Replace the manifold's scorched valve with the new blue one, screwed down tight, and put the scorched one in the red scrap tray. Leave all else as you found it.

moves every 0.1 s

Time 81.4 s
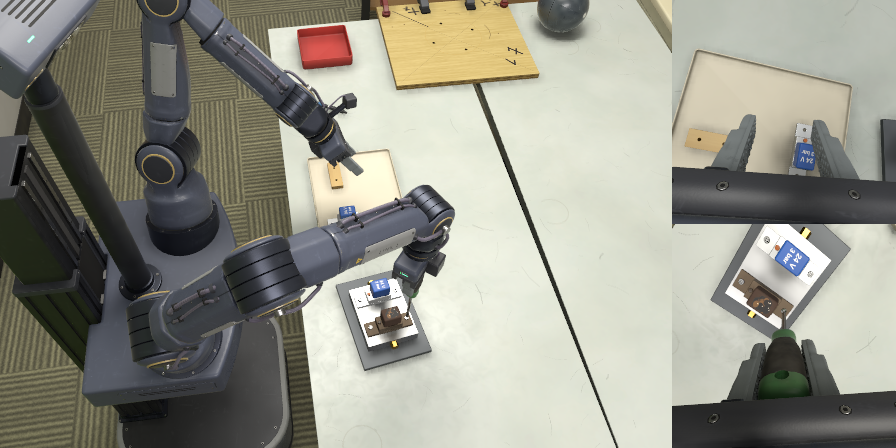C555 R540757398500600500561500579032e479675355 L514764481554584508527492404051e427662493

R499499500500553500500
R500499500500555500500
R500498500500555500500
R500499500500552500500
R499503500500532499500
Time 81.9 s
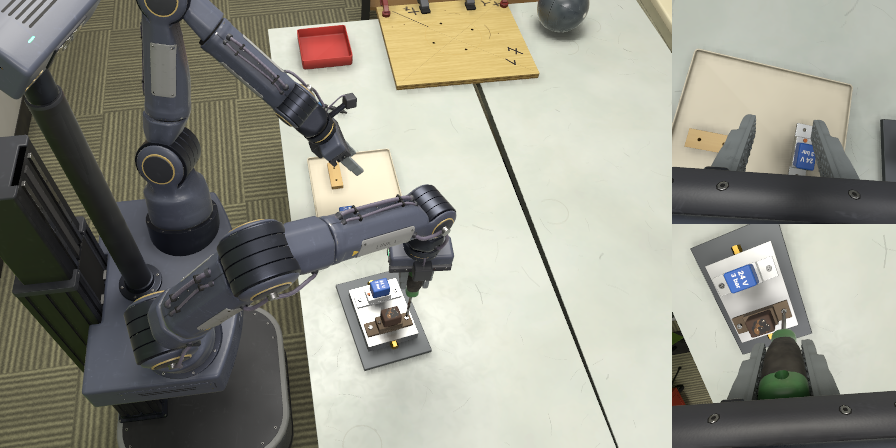C555 R540757399500600500600500498032e477673360 L514764481554584508527492404051e427662493

R499506500500510499500
R499504499500480500500
R499502499500458500500
R499502499500447500500e507507487
R498502499500446500500
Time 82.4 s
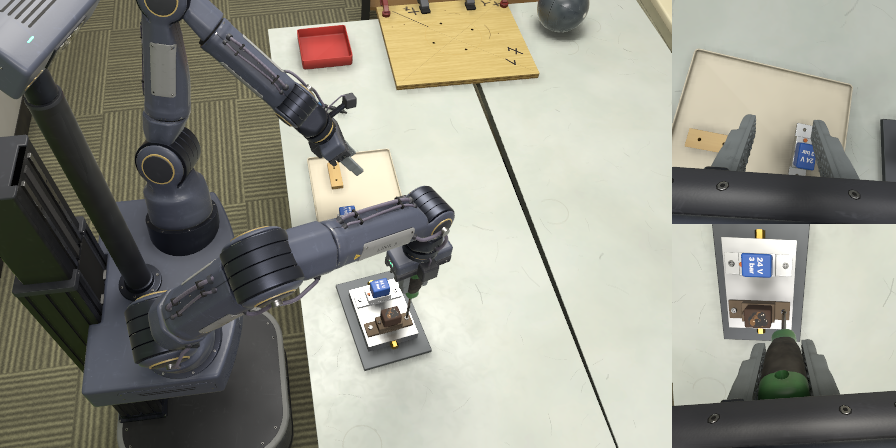C555 R540758399500600500587500549032e478674358 L514764482554584508527492404051e427662493

R499502499500445500500
R498502499500444500500
R499502499500445500500
R498502499500445500500
R499502499500444500500
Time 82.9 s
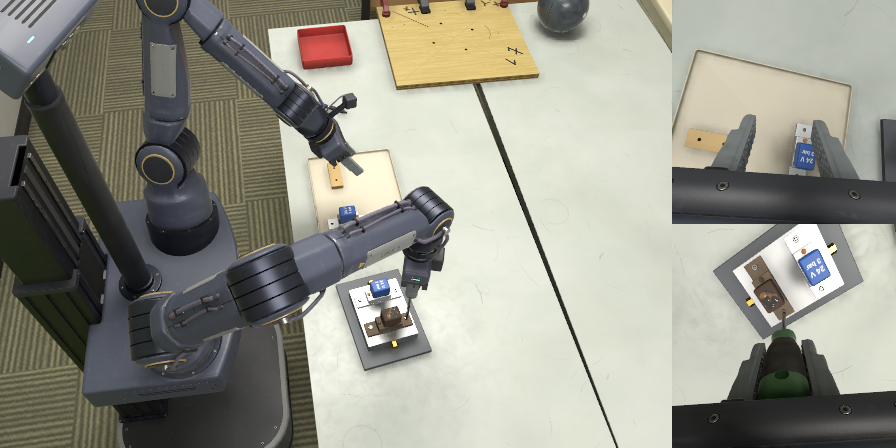C555 R539758399500600500508500600032e480677353 L514764481554584508527492404051e427662493

R499502499500444500500e508509488
R499502498500444500500
R499502498500445500500
R499502498500444500500
R499502499500444500500
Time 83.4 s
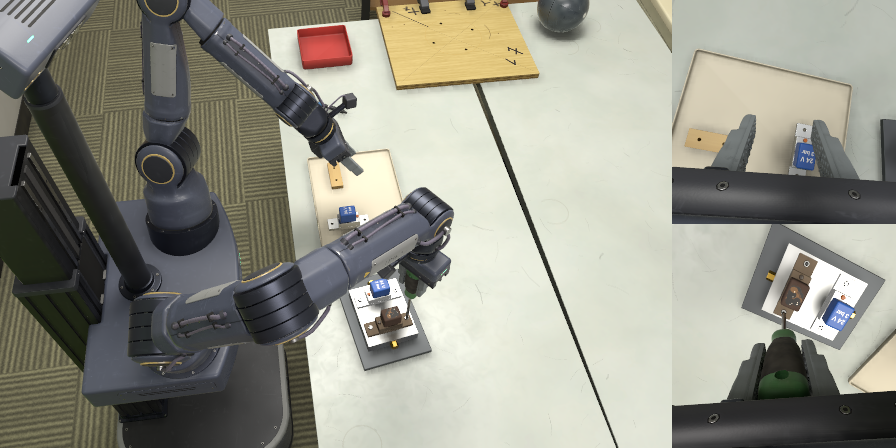C555 R539758398500600500421500562032e483680347 L514764482554584508527492404051e427662493

R499502499500444500500e508511490
R500502499500444500500
R500502499500444500500
R500502499500445500500
R500502499500444500500
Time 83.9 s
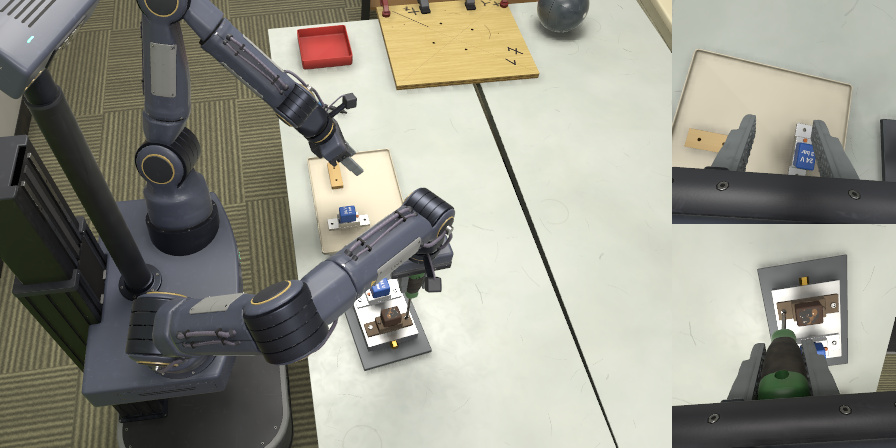C555 R540758398500600500405500468032e486685343 L514764481554584508527492404051e427662493

R500502499500446500500e508513491
R499502499500444500500
R500502499500444500500
R500502499500445500500
R499501499500449500500e507513493
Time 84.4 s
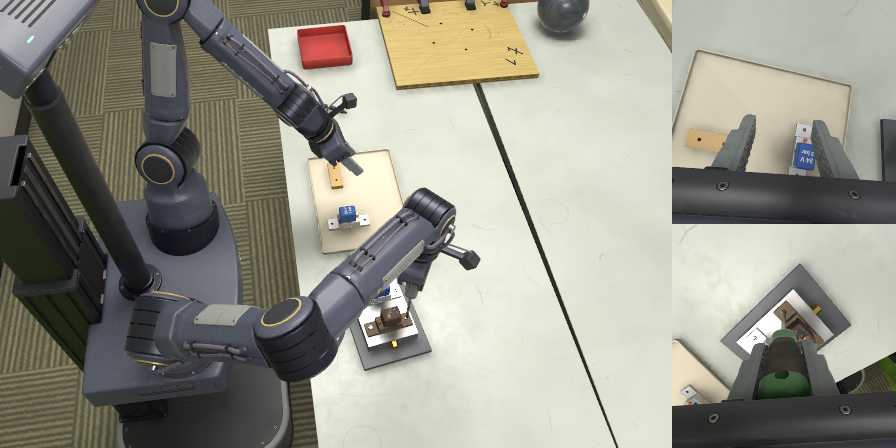C555 R540758398500600500473500404032e489690339 L514764481554584508527492404051e427662493

R499498499500466499500
R499495499500490500500
R499494499500519500500
R499497500500541500500
R499498500500552500500
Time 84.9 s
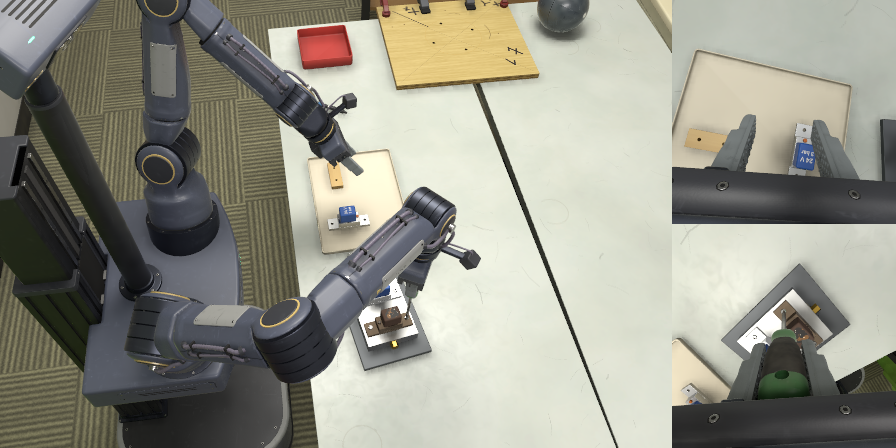C555 R540757398500600500455500411032e489690339 L514764481554584508527492404051e427662493

R498499500499554500500e495491507
R498499500499554500500
R498499500500553500500
R499498499500554499500
R499499500500554499500
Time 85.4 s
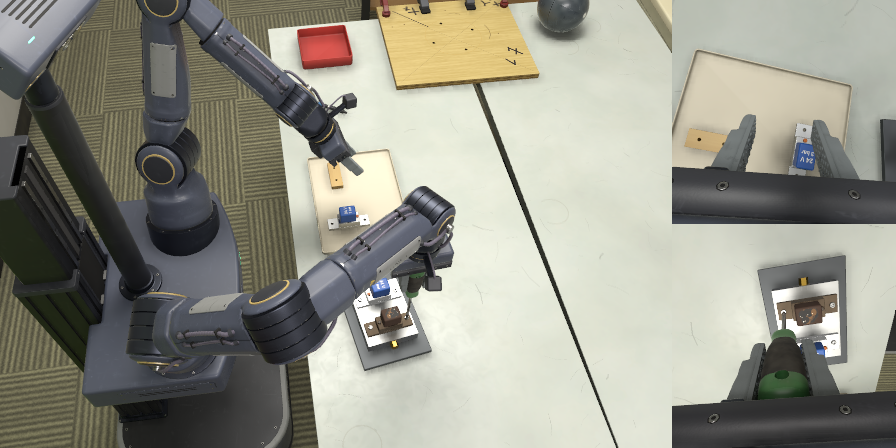C555 R540757398500600500401500487032e485684343 L514764481554584508527492404051e427662493

R498499500500554500500e496493507
R498499500500555500500
R499499500500554500500
R499499501500555500500
R499499501500554500500
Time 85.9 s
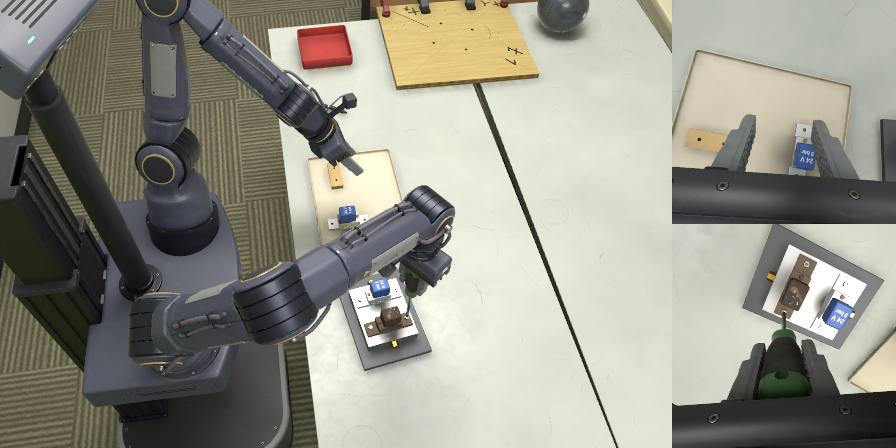C555 R539757398500600500434500576032e483680347 L514764481554584508527492404051e427662493

R499499501500554500500
R499499500500554500500e497495507
R499499500500554500500
R499499500500554500500
R499499501500554499500
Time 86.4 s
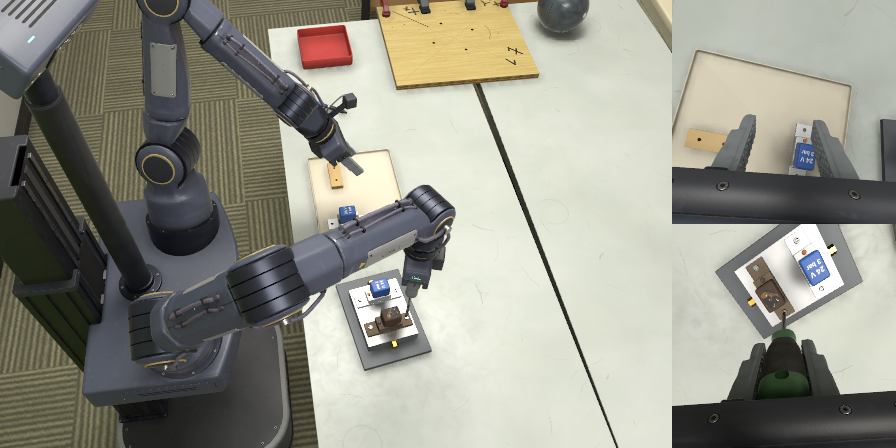C555 R539757398499600500526500597032e480677352 L514764481554584508527492404051e427662493

R500499501500553499500
R500499500500555500500
R500499499500555500500e497497508
R500499499500555500500
R500499500500554499500
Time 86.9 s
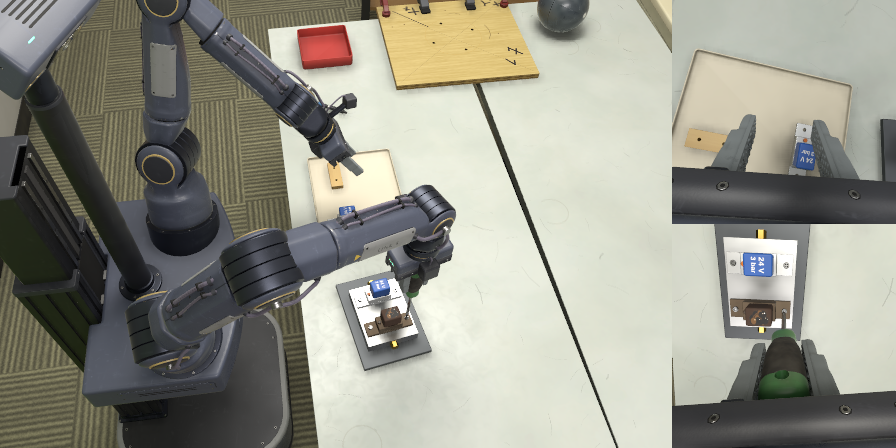C555 R540757398499600500595501532032e478674357 L514764481554584508527492404051e427662493

R500499500500551499500
R499499500500533500500
R499499499500512500500
hold
R499499500500500500500
R499500500
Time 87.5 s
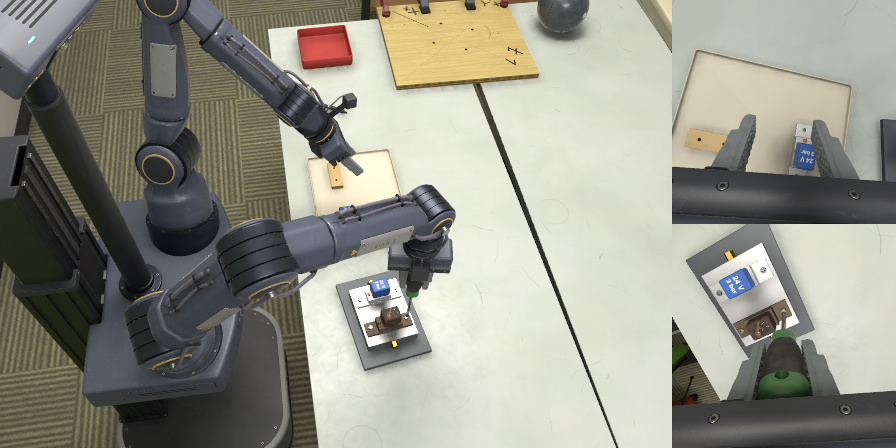C555 R540757398500600500600500493032e476673360 L514764481554584508527492404051e427662493

R499503500
R498505500500496500500
R498504500500478500500
R498502500500459500500
R498502500500449500500e507506488
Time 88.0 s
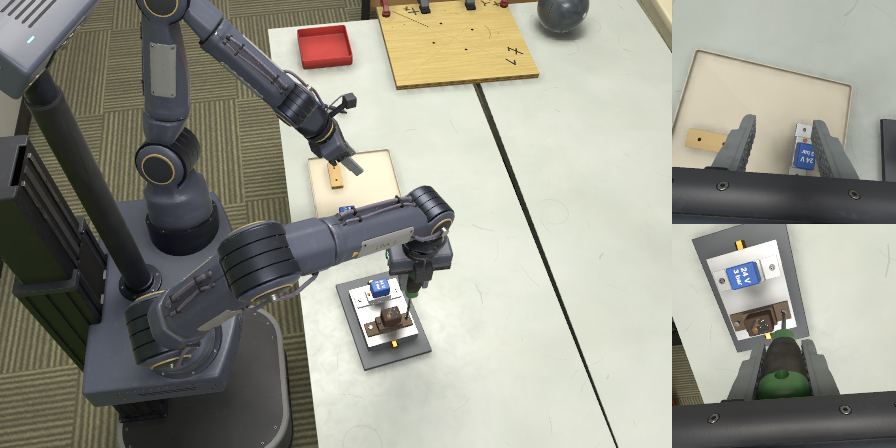C555 R540758399500600500598500522032e477673359 L514764481554584508527492404051e427662493

R498502500500445500500
R499502499500444501500
R499502499500445501500
R498502499500446500500
R498502499500445500500
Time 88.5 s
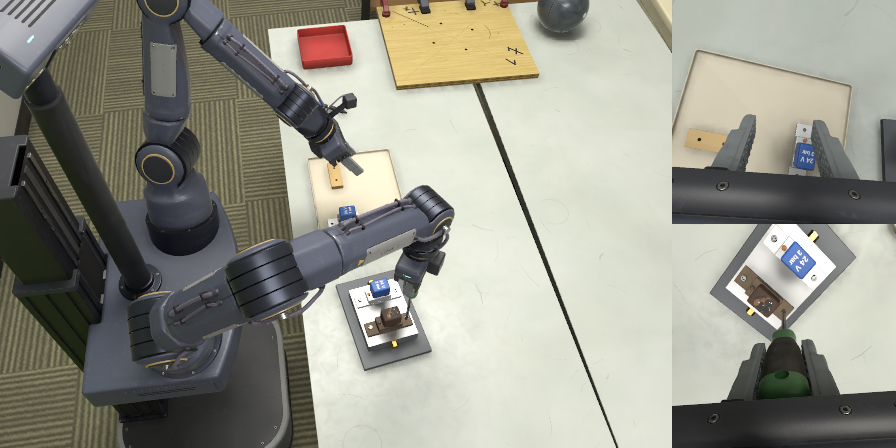C555 R539758399500600499536500593032e480676353 L514764482554584508527492404051e427662493

R498502499500445500500
R499502499500445501500e507510488
R499502499500445501500
R499502498500445501500
R499502498501445500500
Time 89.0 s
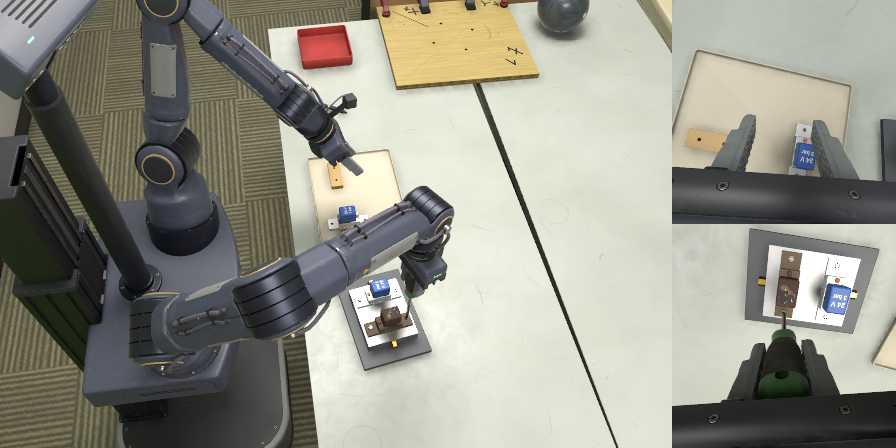C555 R539758398500600500442500581032e483680348 L514764481554584508527492404051e427662493

R499502498500445500500
R499502499500445500500e508511490
R499502499500445500500
R499502499500446500500
R499502499500444500500
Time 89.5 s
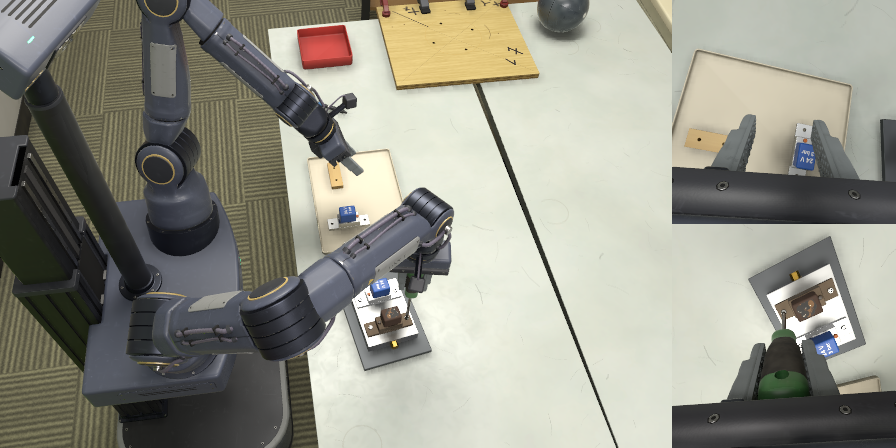C555 R539758398500600500400500497032e485684343 L514764481554584508527492404051e427662493

R500502499500445500500
R500502499500446501500e509513491
R500502500500446500500
R499502500500445500500
R499502500500444500500
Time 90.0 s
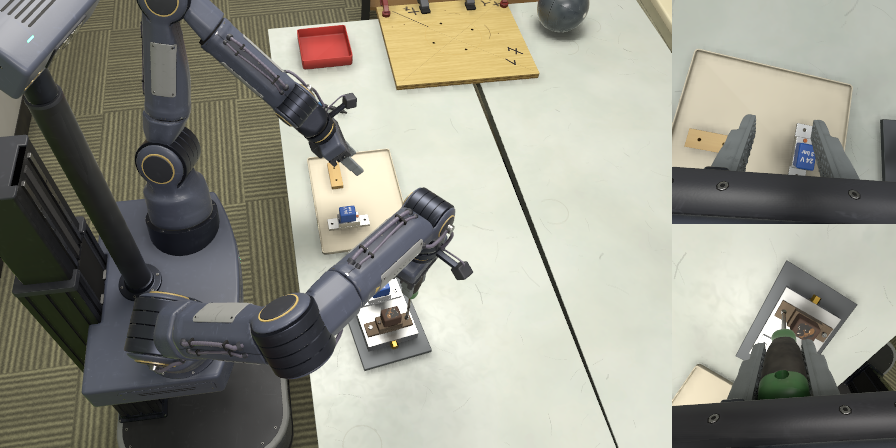C555 R540758398500600500446500416032e489689340 L514764481554584508527492404051e427662493

R499501500500448500500e507514493
R499498499500467500500
R499495499500491500500
R499494499500519500500
R499496500500541500500
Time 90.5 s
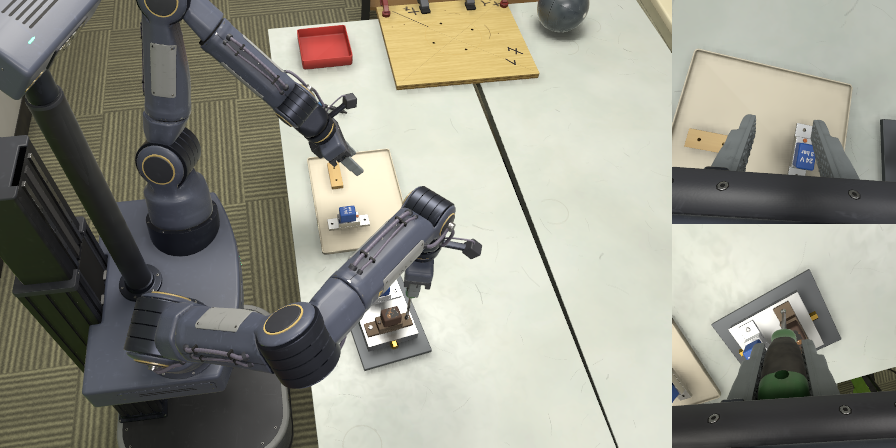C555 R540757398500600500482500402032e490691338 L514764481554584508527492404051e427662493

R499499500500553500500
R498499499500554500500
R498499499500554500500e495491506
R498498500500554500500
R498499501500554500500
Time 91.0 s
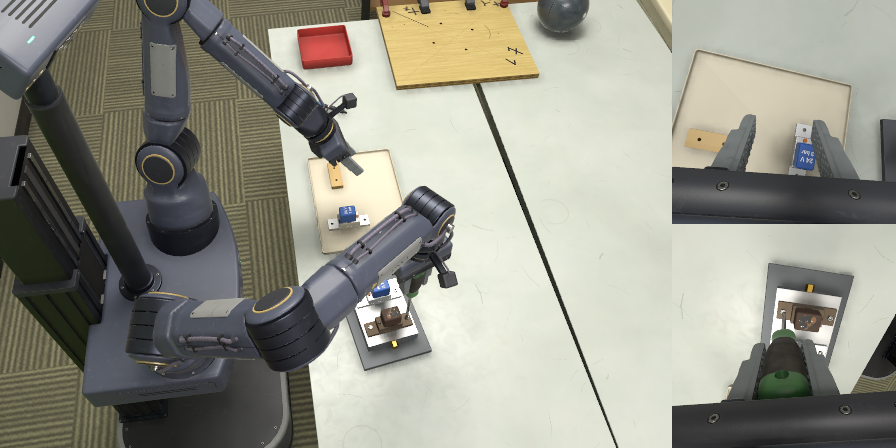C555 R540757398500600500409500459032e486686342 L514764481554584508527492404051e427662493

R498499500500555500500
R498499500500555500500e496493507
R499499500500554500500
R499499500500554500500
R499499501500554500500
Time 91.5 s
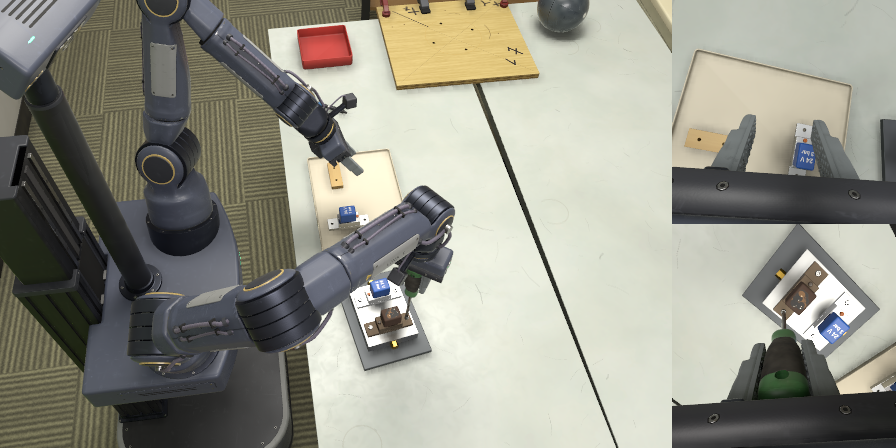C555 R539757398500600500416500554032e483681346 L514764481554584508527492404051e427662493

R499499501500554500500
R499499500500553500500
R499499500500554500500e497495508
R499499500500553500500
R499499500500554500500
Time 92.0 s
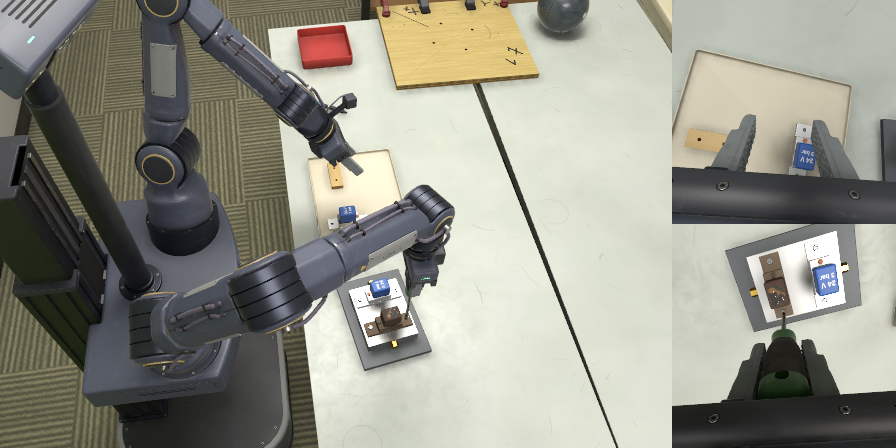C555 R539757398500600500498500600032e481677351 L514764481554584508527492404051e427662493

R499499501500554500500
R500499501500554500500
R500499500500554500500
R500499499500555500500e497496508
R500499500499555499500
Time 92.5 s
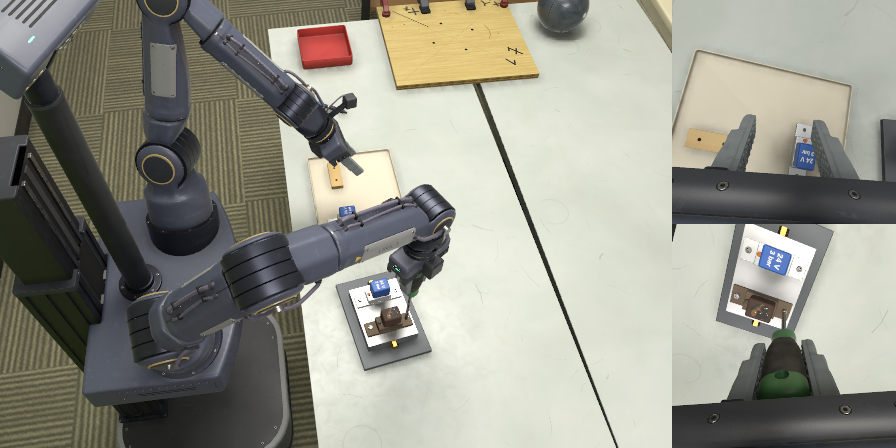C555 R540757399499600500582500558032e478674356 L514764482554584508527492404051e427662493

R500499500499554499500
R499499500500550500500
R499502499501533500500
R499506499500509500500
R499505500500480500500
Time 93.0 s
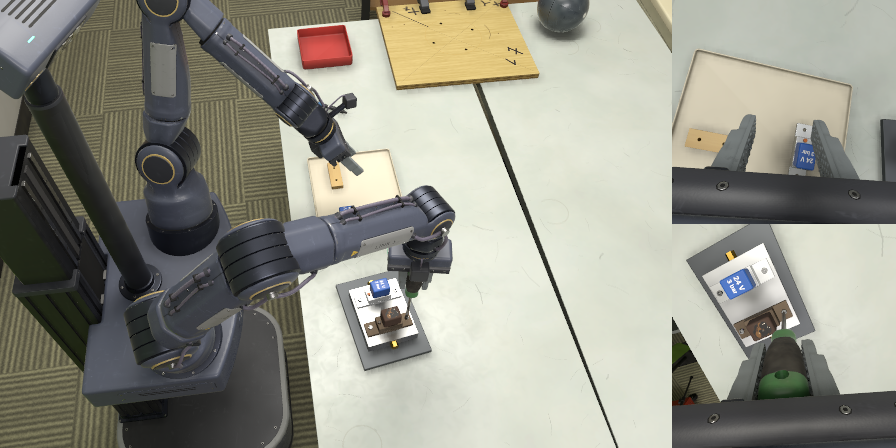C555 R540758399500600500600500495032e477673360 L514764481554584508527492404051e427662493

R498502500500458500500
R498502500500447500500e507507487
R498502499500445500500
R499502499500444501500
R499502499500444501500
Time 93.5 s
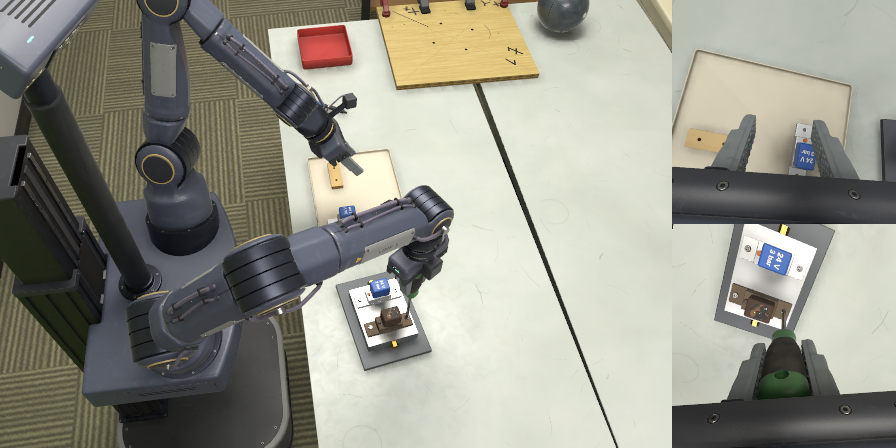C555 R540758399500600500568500574032e479675355 L514764481554584508527492404051e427662493

R498502499500444500500
R498502499500444500500
R498502499500443500500
R499502499500443501500e508510488
R499502499500445501500
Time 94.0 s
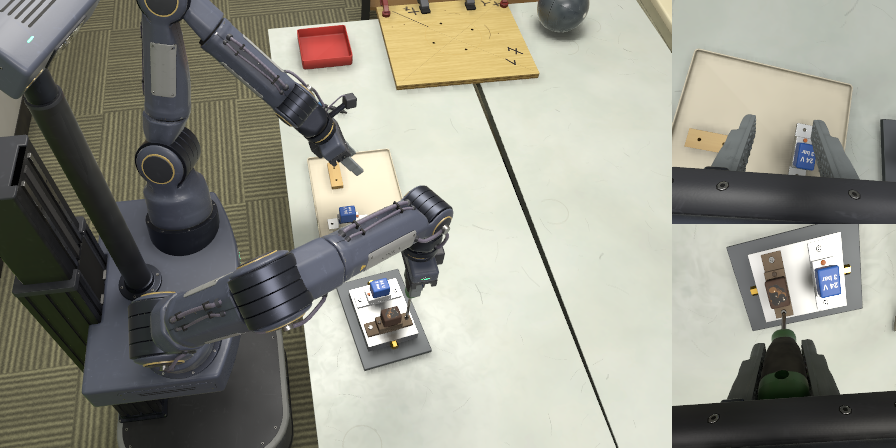C555 R539758399500600499474501597032e482678350 L514764482554584508527492404051e427662493

R499502498500445501500
R499502498500444500500
R499502498500443500500
R499502499500443500500e508512489
R499502499500444500500
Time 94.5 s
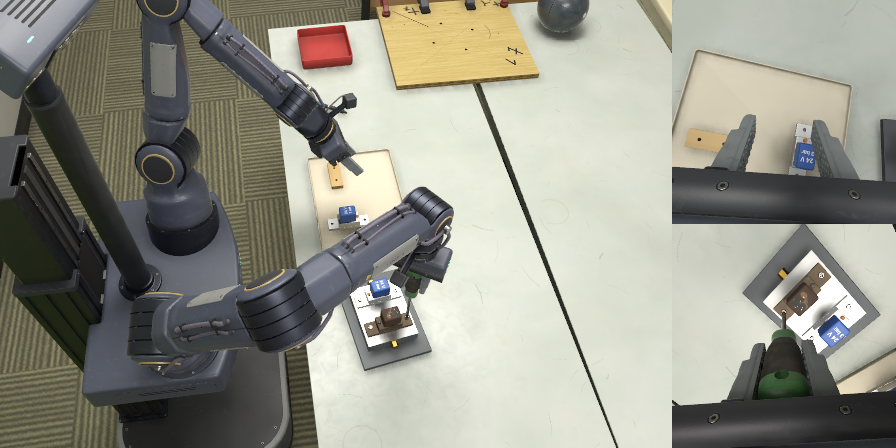C555 R539758398500600500405500531032e484683345 L514764481554584508527492404051e427662493

R500502499500445501500
R500502499500444501500
R499502499500443500500
R499502499500443500500e507513490
R499502499500443500500
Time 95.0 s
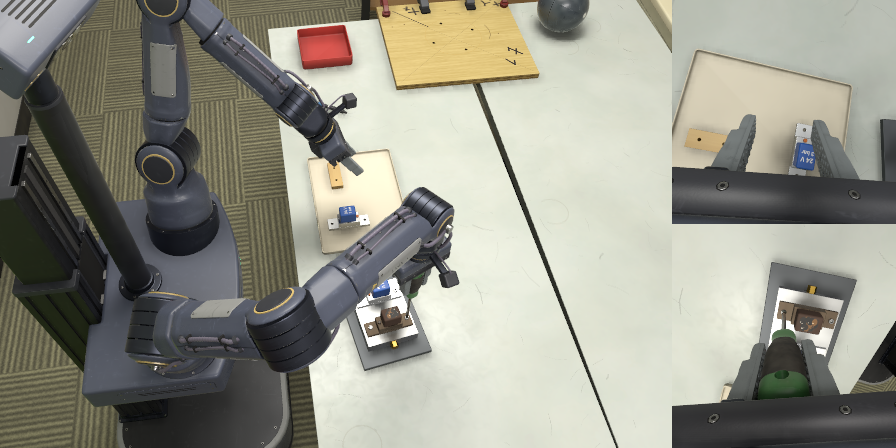C555 R540758398500600500422500438032e487688341 L514764481554584508527492404051e427662493

R500501499500443500500
R500501500500443500500
R500501500500448500500
R499501500500467500500e506510495
R499501499500487500500
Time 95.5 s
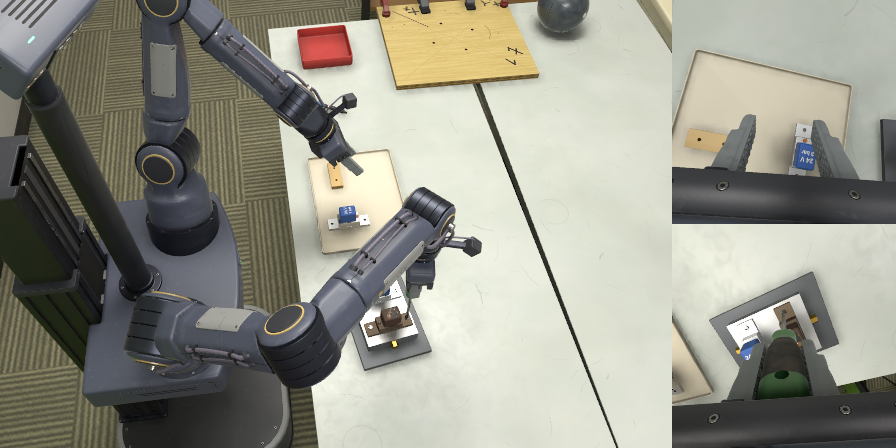C555 R540758398500600500498500400032e490693338 L514764481554584508527492404051e427662493

hold
R499501499500499500500
R499499500
R499488500499500499500
R500474498499502497500
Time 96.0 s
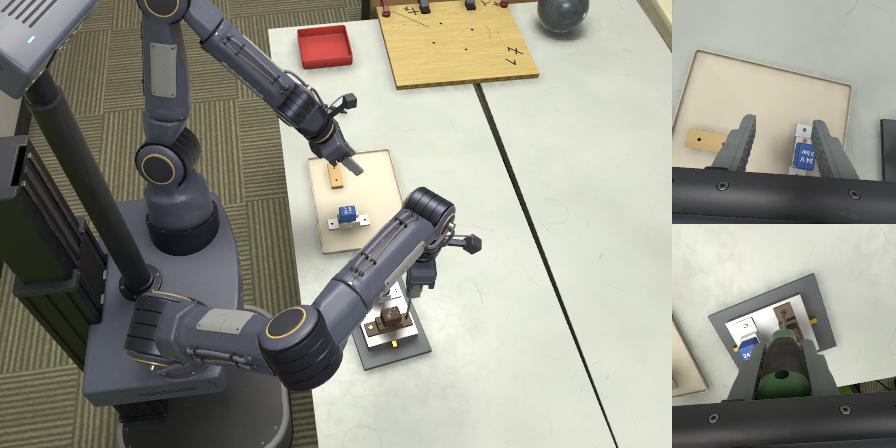C555 R540757398500600500500500400032e490693338 L514764481554584508527492404051e427662493

R503461490499507491500
R506457479498512485500 L499499498500500500473
R509472462498513483500 L500500488500500502500
R511490446499513484500 L501500475500500504500
R513502437499512484500e461487471 L503500459499500506500e520502493
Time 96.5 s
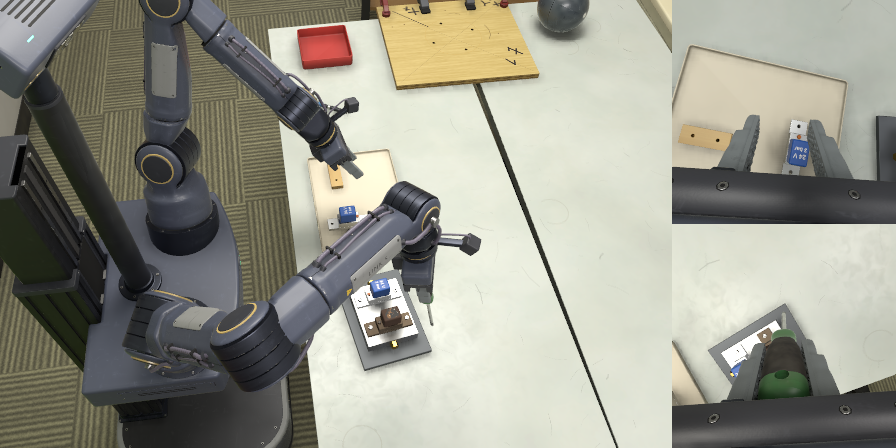C555 R544742384523597495482499402032e475681331 L514764477551586508527493404037e429662492

R513504436500512484500 L504500449499500507500e527503489
R512504438501511484500 L504501444499500509500
R512503437501511484500 L504501441498500509500
R511503440501510485500 L504501441498500509500
R511503445502509486500 L504501442498500509500
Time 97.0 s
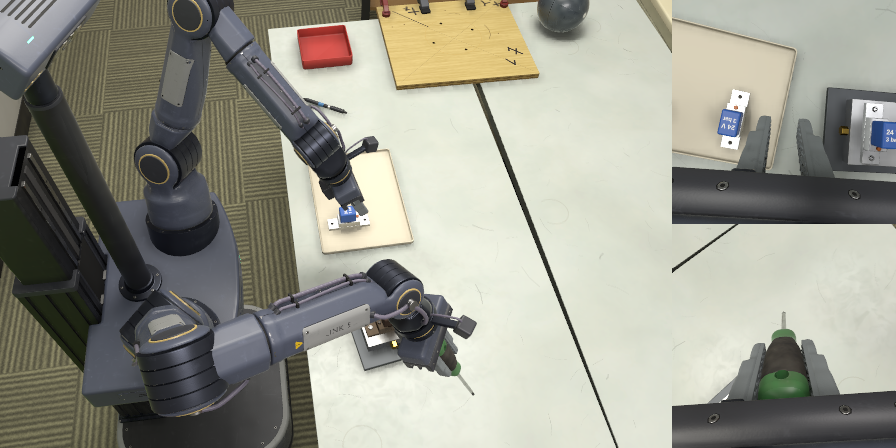C555 R551745351548587489463509407032e455675322 L517765448538592506528495404024e445664483

R508502459502507489500 L504500443498500509500
R504500472501505492500 L504500443498501509500
R501499487 L504500442498501509500
R500499496 L504500443498500509500
L504501443499500509500
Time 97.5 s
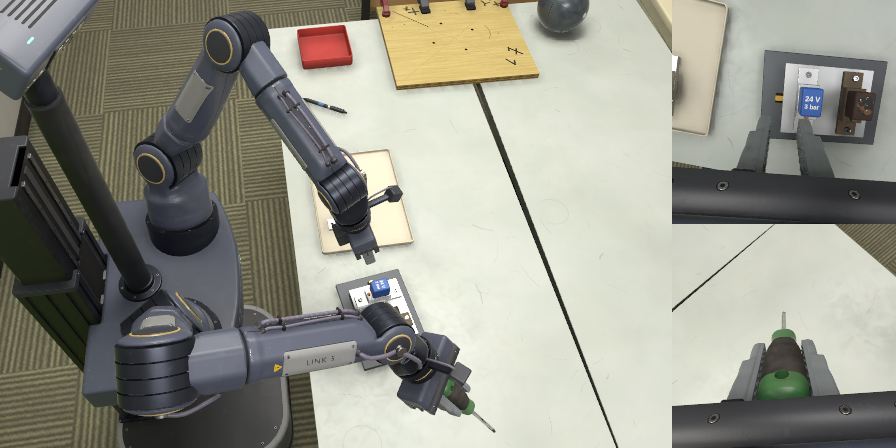C555 R554746337557581487458515411032e450673322 L519765417521598503529497404024e461671467

L503503443498500509500
R499498501500500499500 L502514448498500510500
L501526457498500510500e531534469
L500534473498500509500
L500532489498500507500
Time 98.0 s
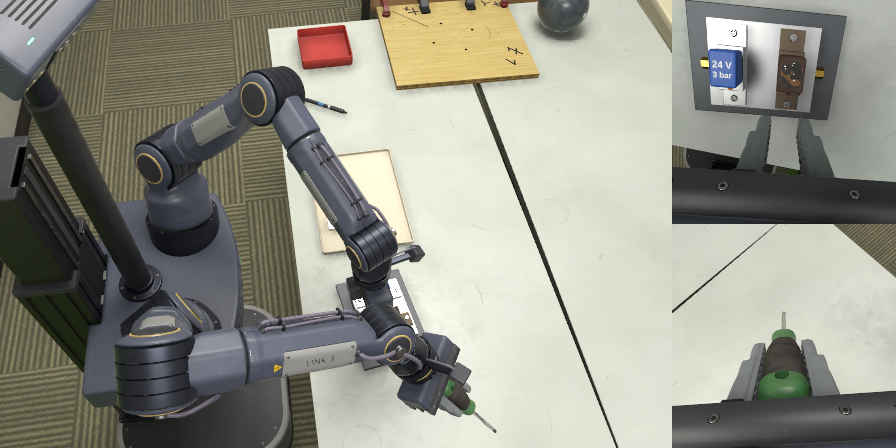C555 R554746337557581487458516411032e449673322 L521775393503600501529500404024e475685450

L499520498
R498499501
hold
hold
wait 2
R499498502 L499499502
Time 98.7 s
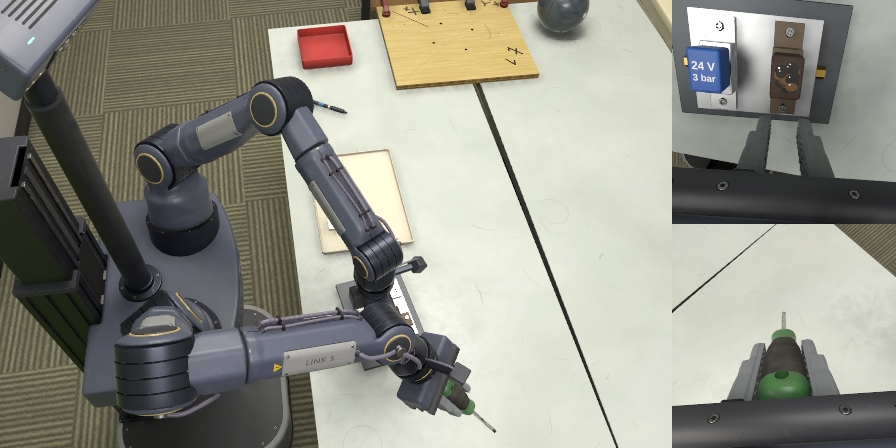C555 R554746337557581487458516411032e449673322 L521780392500600500529500404024e478688449

hold
hold
hold
R499499501 L499510502
L499520502
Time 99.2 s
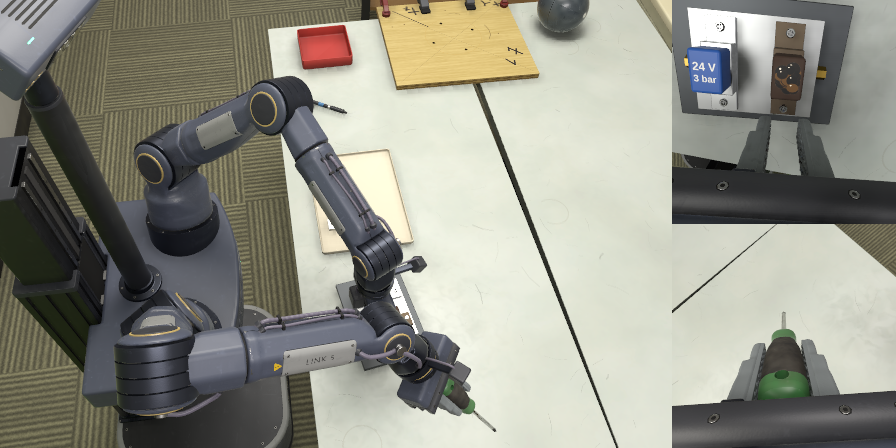C555 R554745338557581487458516411032e449673322 L521781393500600500529500404024e478689449

L499524502
L499521501
L499517501
L499512500
L499506500
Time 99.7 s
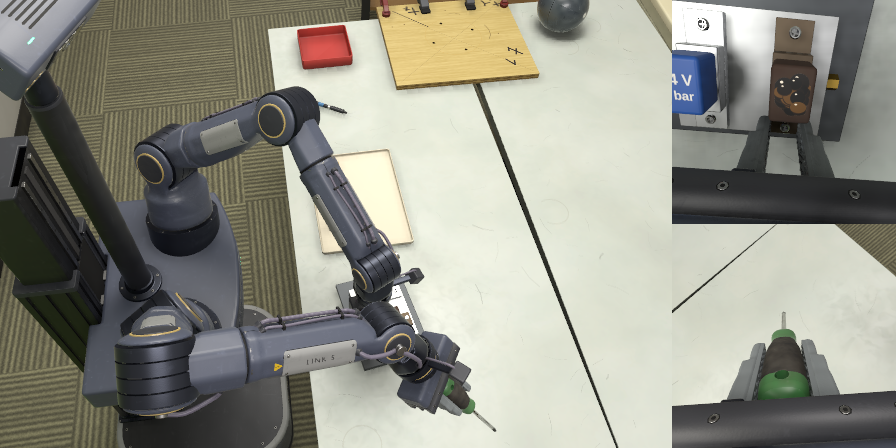C555 R554745338557581487458516411032e449673322 L521792393500600500529500404024e481693447

hold
hold
L499499501500500500484
hold
hold
hold
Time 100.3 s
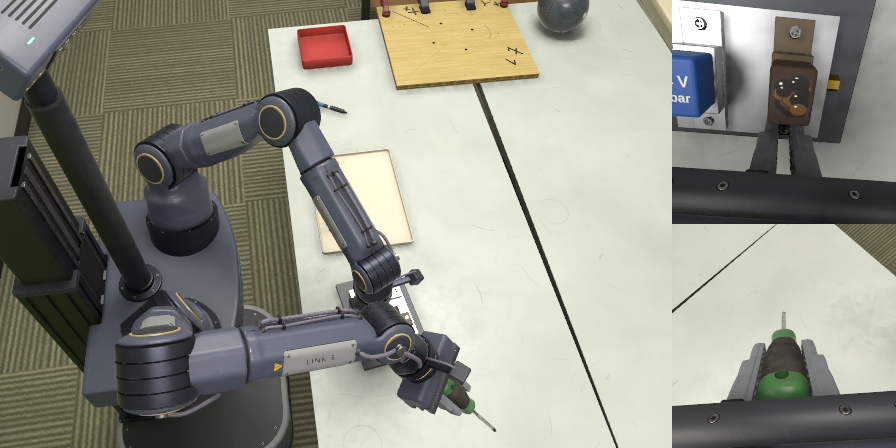C555 R554745338557581487458516411032e449673322 L521792393500600500529500404009e481693447

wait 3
L499499501500500500497
hold
hold
L499498501
L499497501
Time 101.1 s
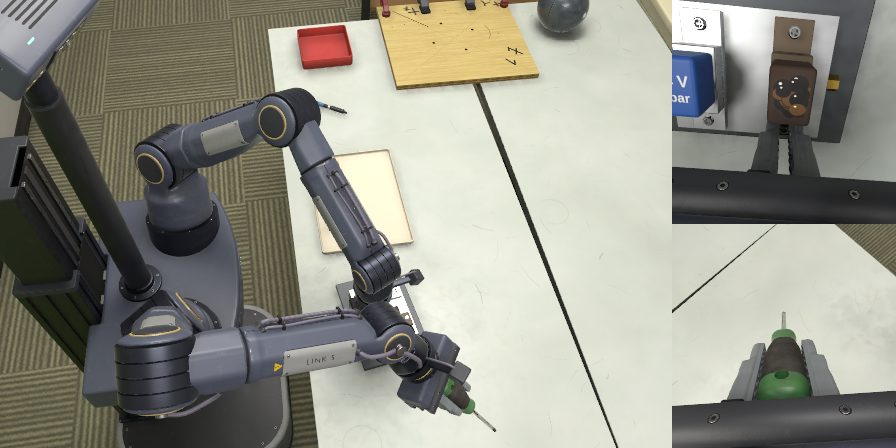C555 R554745338557581487458516411032e449673322 L521792393500600500529500404008e481693447

L499495501
L499495501
L499495500
L499495500
L499495501
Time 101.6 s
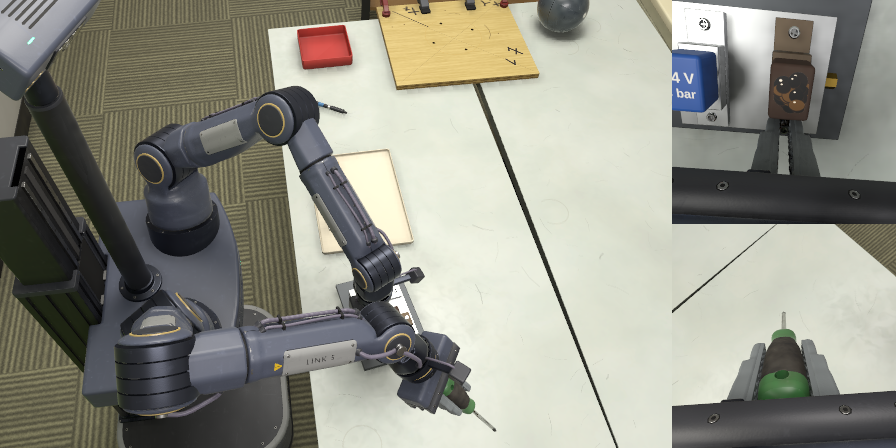C555 R554745338557581487458516411032e449673322 L521790393500600500529500404008e480692447

L499497501
hold
hold
hold
L499480501
L498462504500501500500
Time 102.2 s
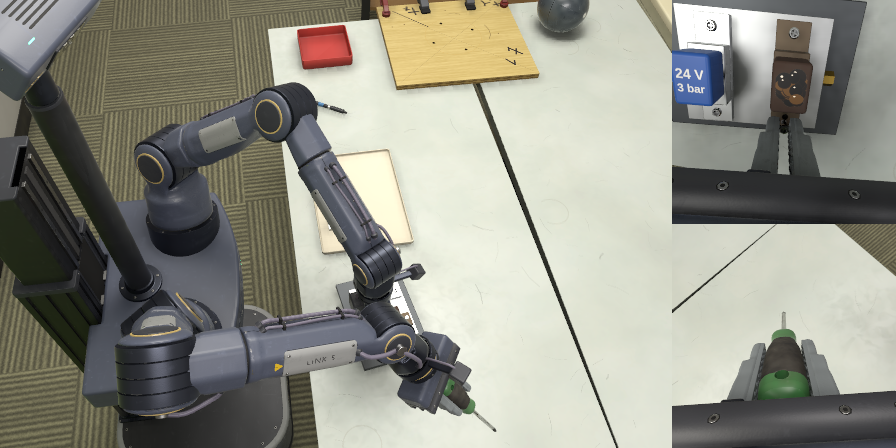C555 R554746338557581487458516411032e449673322 L521785393500600500529500404008e479691448

L494455518499502500500
L489463535500503501500
L486477551500503500500e483476543
L483491558500503500500e483480546
L482499561
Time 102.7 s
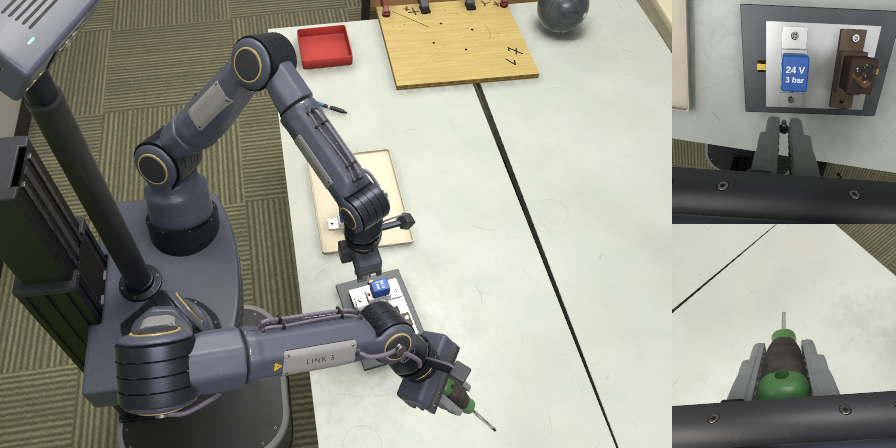C555 R554745338557581487458516411032e449673322 L514772415500600500524500403008e470678466

L482499561500502500500
L482500561500503500500
L481500563
L481500563500502501500
L482501561501503501500
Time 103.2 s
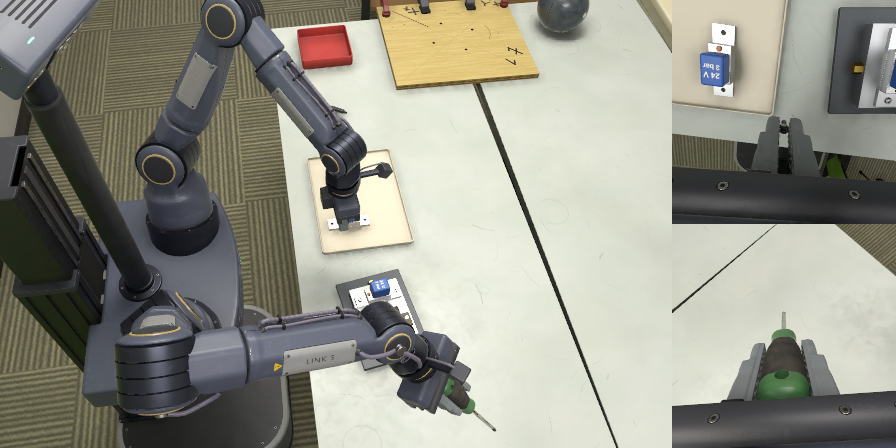C555 R554745338557581487458516411032e449673322 L505772447500600499520499402008e456670487

L483510558501503500500
L484520552500503500500
L489529534
L494533517500502500500
L498523505
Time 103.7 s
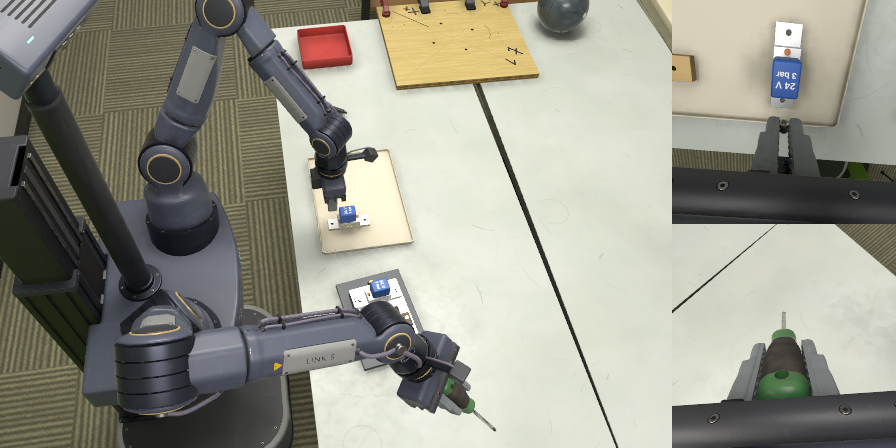C555 R554745338557581487458516411032e450673322 L500785466500600499515499401008e451671495

L499509502
L499500500
hold
hold
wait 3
L500500499
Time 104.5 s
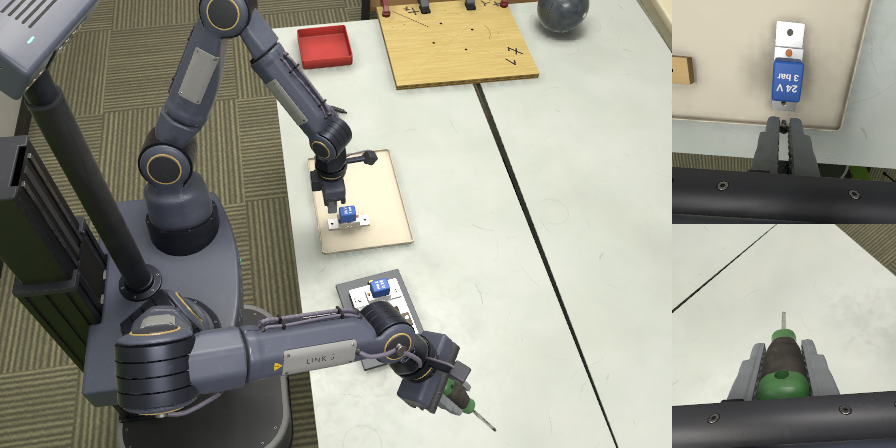C555 R554745338557581487458516411032e450673322 L500786466500600499515499401008e453672495

hold
L499499500
hold
L499506501e506505502
L500520502501500500500e516510501
